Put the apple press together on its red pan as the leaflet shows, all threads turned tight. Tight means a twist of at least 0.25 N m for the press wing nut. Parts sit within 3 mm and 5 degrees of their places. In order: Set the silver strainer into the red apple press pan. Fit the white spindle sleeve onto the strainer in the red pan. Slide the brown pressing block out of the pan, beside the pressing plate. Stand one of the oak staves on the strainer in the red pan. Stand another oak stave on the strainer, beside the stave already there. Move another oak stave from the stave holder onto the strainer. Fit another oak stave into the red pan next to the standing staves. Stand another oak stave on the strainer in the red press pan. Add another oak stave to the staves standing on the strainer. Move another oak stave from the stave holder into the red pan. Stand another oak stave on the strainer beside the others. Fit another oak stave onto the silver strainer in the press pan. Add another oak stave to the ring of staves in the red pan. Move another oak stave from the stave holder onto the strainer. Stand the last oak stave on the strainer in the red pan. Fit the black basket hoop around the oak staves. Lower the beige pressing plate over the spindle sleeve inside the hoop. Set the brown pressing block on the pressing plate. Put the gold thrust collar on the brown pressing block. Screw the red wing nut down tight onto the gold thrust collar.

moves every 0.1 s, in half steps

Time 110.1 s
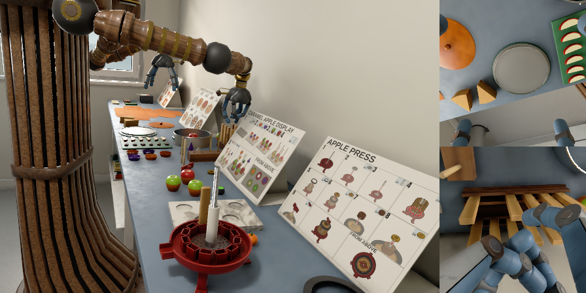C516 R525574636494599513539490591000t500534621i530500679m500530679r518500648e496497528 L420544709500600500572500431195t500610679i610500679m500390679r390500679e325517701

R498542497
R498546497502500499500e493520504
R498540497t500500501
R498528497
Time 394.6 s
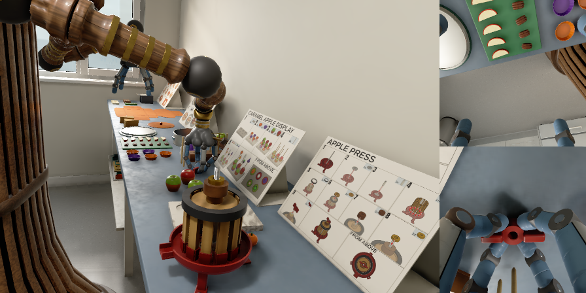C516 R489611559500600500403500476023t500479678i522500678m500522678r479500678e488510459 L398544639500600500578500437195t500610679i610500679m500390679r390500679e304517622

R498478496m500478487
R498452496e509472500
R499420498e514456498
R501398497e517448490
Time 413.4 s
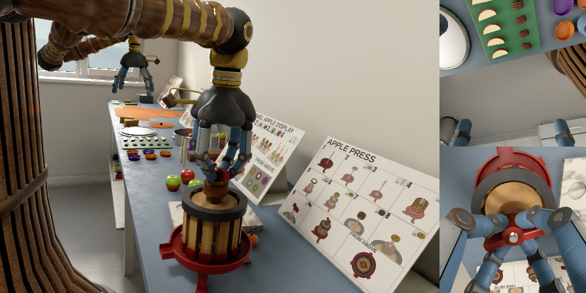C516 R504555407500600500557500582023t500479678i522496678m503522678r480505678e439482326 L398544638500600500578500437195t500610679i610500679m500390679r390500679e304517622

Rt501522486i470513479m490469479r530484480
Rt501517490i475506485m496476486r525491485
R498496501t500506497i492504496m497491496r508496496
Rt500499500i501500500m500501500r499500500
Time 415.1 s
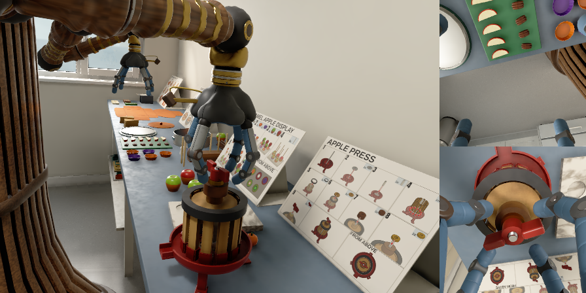C516 R504554407500600500558500581074t500453679i548500679m501547678r452500679e439482326 L398544638500600500578500437195t500610679i610500679m500390679r390500679e304517622

R497450499
R496434500
R494426501
R484426499e495454498
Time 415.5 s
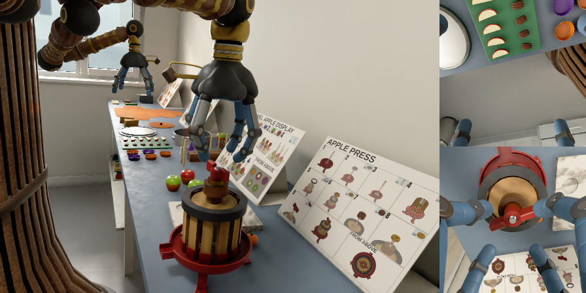C516 R503540407500600500558500581074t500453679i548500679m501547678r453500678e438474326 L398544638500600500578500437195t500610679i610500679m500390679r390500679e304517622

R473428499
R464432499
R460436499
R466450498
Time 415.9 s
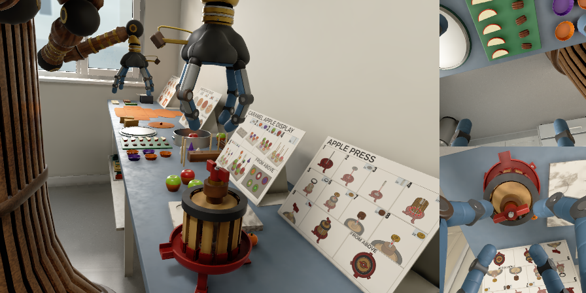C516 R497525407501600500558500581074t500453679i548500679m501547678r453500678e434465324 L398544638500600500578500437195t500610679i610500679m500390679r390500679e304517622

R475464499
R487482500
hold
R497500499
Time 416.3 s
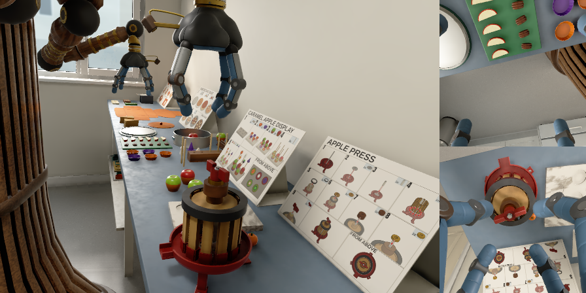C516 R493521407500600500558500581074t500453679i548500679m501547678r453500678e433463323 L398544638500600500578500437195t500610679i610500679m500390679r390500679e304517622

hold
hold
hold
hold
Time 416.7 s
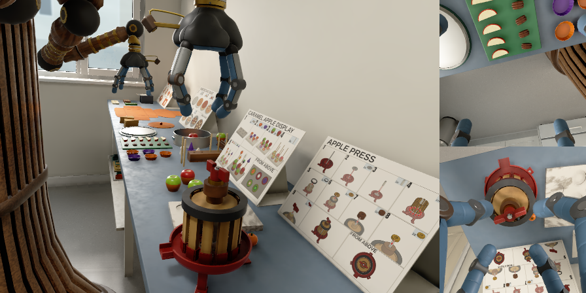C516 R493521407500600500558500581074t500453679i548500679m501547678r453500678e433463323 L398544638500600500578500437195t500610679i610500679m500390679r390500679e304517622

hold
hold
hold
hold
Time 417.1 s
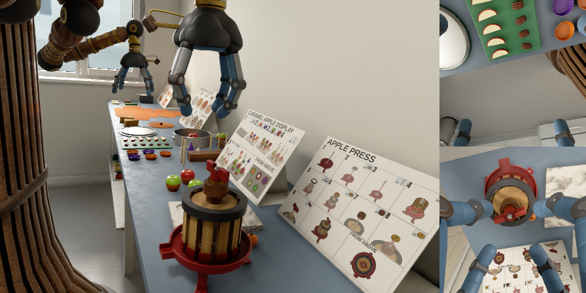C516 R493521407500600500558500581074t500453679i548500679m501547678r453500678e433463323 L398544638500600500578500437195t500610679i610500679m500390679r390500679e304517622

hold
hold
hold
hold
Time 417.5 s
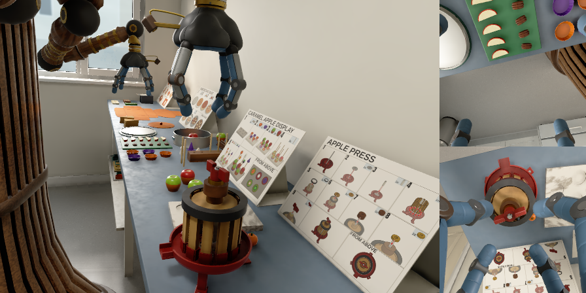C516 R493521407500600500558500581074t500453679i548500679m501547678r453500678e433463323 L398544638500600500578500437195t500610679i610500679m500390679r390500679e304517622

done
